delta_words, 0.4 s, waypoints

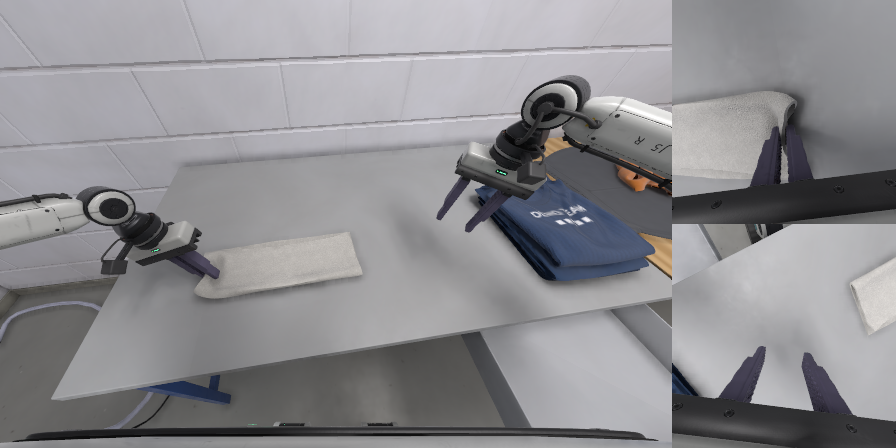R 276 377 353, -12 99 6, -89 -14 44, 56. L -319 510 287, 27 96 4, -95 28 -14, 9. Base. Head 0 48. Camera 1326, 0 74 67, 100 0 0

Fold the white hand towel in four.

R right 0 L right 4 up 4 tipaway 0 close 2 B500500500 E501500
